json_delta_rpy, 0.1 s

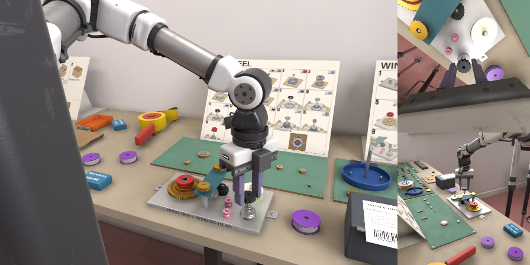R 545 -231 62, 0 0 -100, 73 -69 0, 36. Base. Camera 44 -266 411, 89 24 -38, 24 -97 -5

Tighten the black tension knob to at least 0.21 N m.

{"arm": {"grip": 0.00}}
